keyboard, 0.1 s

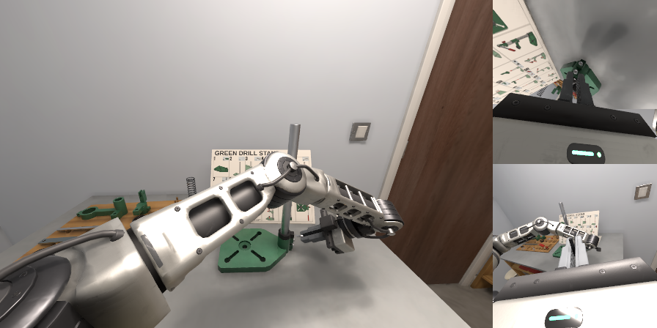R 380 81 68, -46 3 89, 89 0 46, 4. L 181 384 397, -65 66 38, -17 36 -92, 9. Base. Head 43 20. Camera 449, 0 34 94, 100 0 0

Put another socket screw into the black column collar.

R> x4 L> a1 r1 x9
